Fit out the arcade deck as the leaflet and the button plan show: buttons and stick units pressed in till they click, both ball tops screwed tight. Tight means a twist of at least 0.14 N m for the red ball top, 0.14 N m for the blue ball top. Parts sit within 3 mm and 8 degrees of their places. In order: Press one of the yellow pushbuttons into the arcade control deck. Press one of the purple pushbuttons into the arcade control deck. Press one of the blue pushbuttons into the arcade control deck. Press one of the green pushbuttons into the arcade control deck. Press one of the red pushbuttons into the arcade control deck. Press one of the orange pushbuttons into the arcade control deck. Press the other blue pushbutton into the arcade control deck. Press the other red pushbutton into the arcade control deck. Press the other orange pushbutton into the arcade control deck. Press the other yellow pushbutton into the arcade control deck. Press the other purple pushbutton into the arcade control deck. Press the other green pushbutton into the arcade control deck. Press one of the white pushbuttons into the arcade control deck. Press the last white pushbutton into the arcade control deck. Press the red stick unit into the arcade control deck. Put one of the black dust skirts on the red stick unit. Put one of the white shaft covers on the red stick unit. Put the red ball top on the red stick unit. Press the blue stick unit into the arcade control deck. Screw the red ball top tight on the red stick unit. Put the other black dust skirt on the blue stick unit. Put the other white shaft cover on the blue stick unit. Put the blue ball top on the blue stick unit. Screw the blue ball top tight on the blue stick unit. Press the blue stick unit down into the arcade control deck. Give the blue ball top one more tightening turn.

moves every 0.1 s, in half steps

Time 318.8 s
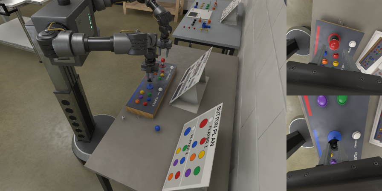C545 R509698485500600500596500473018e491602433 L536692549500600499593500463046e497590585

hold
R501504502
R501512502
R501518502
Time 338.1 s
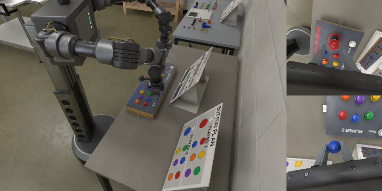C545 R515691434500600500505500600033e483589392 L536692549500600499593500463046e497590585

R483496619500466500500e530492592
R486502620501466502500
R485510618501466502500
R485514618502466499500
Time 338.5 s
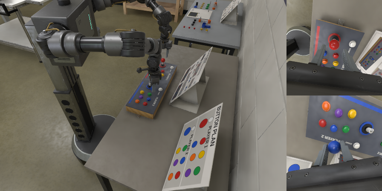C545 R512692456500600500483500598033e489589410 L536692549500600499593500463046e497590585

R483518615502466499500
R486518607500466500500
R488520591500466500500
R490518575500466500500
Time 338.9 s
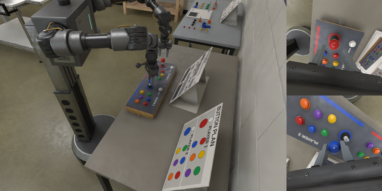C545 R510695477499600500461500592033e491593428 L536692549500600499593500463046e497590585

R493512553502472499500
R495508537502480499500
R497504519502488499500
hold
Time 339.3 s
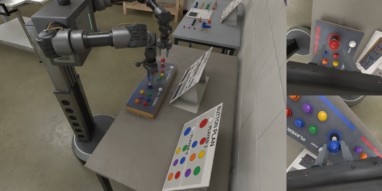C545 R509697485500600500447500585033e491594436 L536692549500600499593500463046e497590585

R500500500
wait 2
R499500498
R498502496
hold
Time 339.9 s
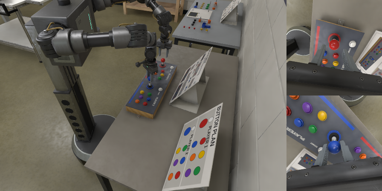C545 R509697485500600501447499585033e491594436 L536692549500600499593500463046e497590585

hold
hold
R500506500497500499500
R500514500
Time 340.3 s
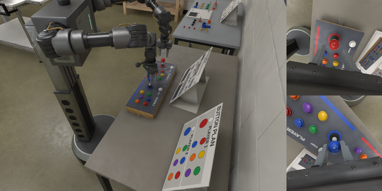C545 R508698485500600500447500585033e491595436 L536692549500600499593500463046e497590585

R500518500
R500518500
R500514500
R499510498
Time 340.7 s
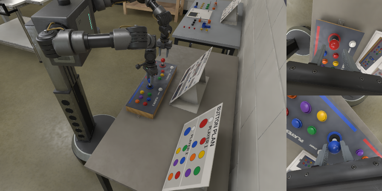C545 R509702485500600499447500585033e491597437 L536692549500600499593500463046e497590585

R500504500
hold
hold
R500502500500546500500e500510496
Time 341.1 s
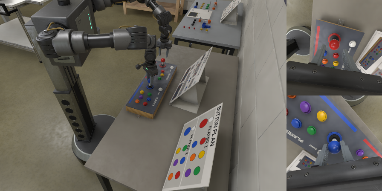C545 R509702485500600500448500585033e491598437 L536692549500600499593500463046e497590585

R500502500500594500500
R499502498500624500500
R499502498499628498500
R499502498499628498500e499530487
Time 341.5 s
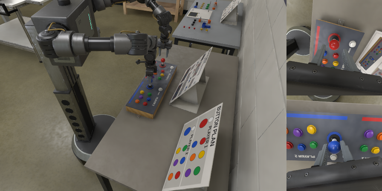C545 R508702485500600500522500598033e491603434 L536692549500600499593500463046e497590585

R499502498500630500500
R499502498500630500500
R499502498500628500500e498530490
R498502496500626500500e500514500
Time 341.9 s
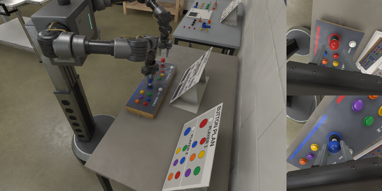C545 R509702485501600500588499548033e491608432 L536693549500600499593500463046e497590585

R498502496500628500500e500502500
R497502497498628501500e499500503
R497504497499628503500e501498506
R497504497499626503500
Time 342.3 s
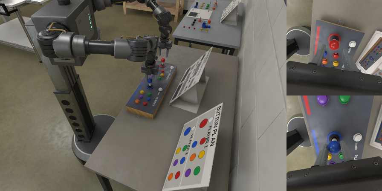C545 R509702485501600500594500467033e491609432 L536692549500600499593500463046e497590585

R497504497501628502500e501500502
R497504497500628500500
R497504497500622500500e499514498
R497504497499598503500
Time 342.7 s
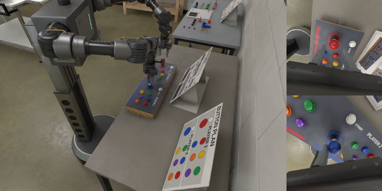C545 R509702485501600500541500409033e491610432 L536692549500600499593500463046e497590585

R497504497499566503500
R497504499499534503500
hold
hold
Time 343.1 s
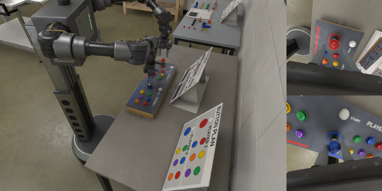C545 R509702485500600500520500402033e490612432 L536692549500600499593500463046e497590585

R497504497500500500500
hold
hold
hold
R497504499499498503514
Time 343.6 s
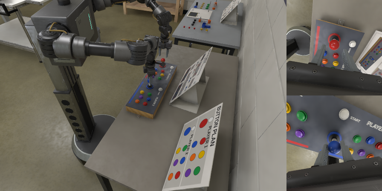C545 R509702485501600500519500402033e490612431 L536692549500600499593500463046e497590585

R497504499499498503513
hold
hold
hold
hold
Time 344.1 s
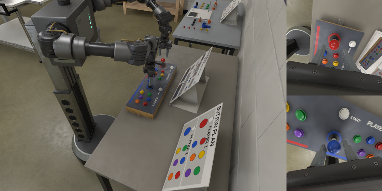C545 R508702485500600500520500402046e490612432 L536692549500600499593500463046e497590585

R500498500500476500500
R500498500500432500500
R499498498500394500500e502472505
R499498498500376500500
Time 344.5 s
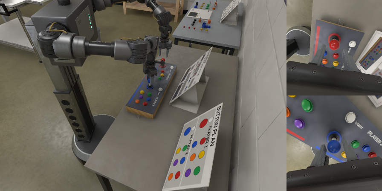C545 R508702485500600500554500416046e491610432 L536692549500600499593500463046e497590585

R500498500500374500500
R500498500500374500500e504466514
R500498500500374500500
R500498500500374500500
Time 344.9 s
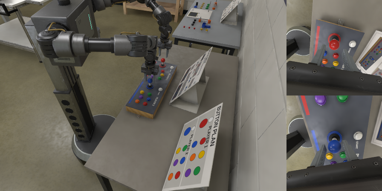C545 R508702485500600500599500483046e491603434 L536693549500600499593500463046e497590585

R500498500500374500500e500466515
R499500498500374500500
R499500498500374500500
R497502499500374500500e497466519
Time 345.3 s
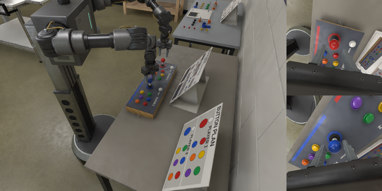C545 R508702484500600500579500561046e491598437 L536692549500600499593500463046e497590585

R501498502500374500500e498476514
R500498500500374500500
R500498500501376502500e500494500
R499498498500374500500e500500500
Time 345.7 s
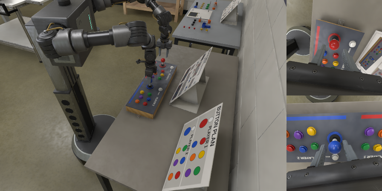C545 R508702485500600500509500600046e491593439 L536692549500600499593500463046e497590585

R500500500500374500500e501502497
R500502500500374500500e501502497
R500502500500374500500e500502500
R500500500500374500500e500498500
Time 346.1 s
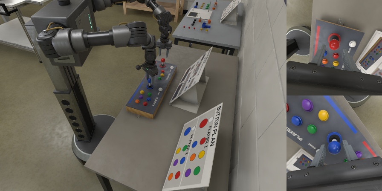C545 R508702485500600500433500574046e491594439 L536692549500600499593500463046e497590585

R500498500500374500500e500500500
R500500500500374500500e501502497
R500498500500374500500e500500500
R499500498500374500500e499500503
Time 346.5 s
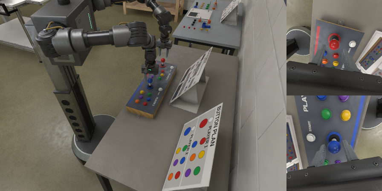C545 R509702485500600500400500500046e491594439 L536692549500600499593500463046e497590585

R498500501500374500500e500504496
R500500500500374500500
R500500500500392500500
R500498500500426500500
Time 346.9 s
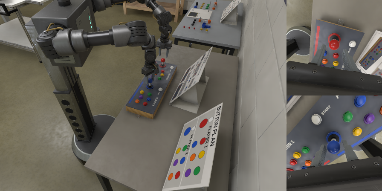C545 R509702485500600500430500429046e490593440 L536692549500600499593500463046e497590585

R498500501500462500500
R500500500500486500500
R500500500500496500500
hold
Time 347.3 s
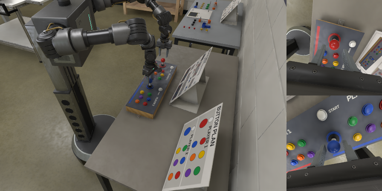C545 R508702485500600500443500418046e490591441 L536692549500600499593500463046e497590585

hold
R500498500500500500460
R500498500500500500460
R500500500500500500460
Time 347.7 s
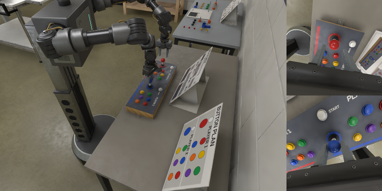C545 R508702485500600500444500417034e490591441 L536692549500600499593500463046e497590585

R499500498500500500465
hold
hold
R500502500500526500500
R500502500500570500500
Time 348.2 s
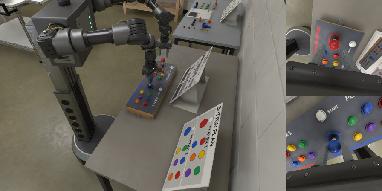C545 R509702485500600500436500423033e490592441 L536692549500600499593500463046e497590585

R500502500500608500500
R499504498500624500500
R499504498500628500500
R499504498500628500500
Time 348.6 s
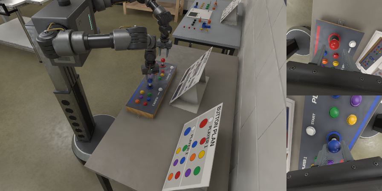C545 R509702485500600500400500493033e491598437 L536692549500600499593500463046e497590585

R499504498500628500500
R499504498500628500500
R499504498500628500500
R499504498500628500500
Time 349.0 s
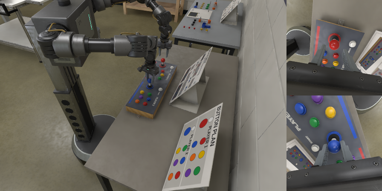C545 R509702485501600500428500569033e491605433 L536692549500600499593500463046e497590585

R499504498500628500500
R498504496499628503500e498520496
R498504496499628503500e498510501
R498504496498628501500e499500503
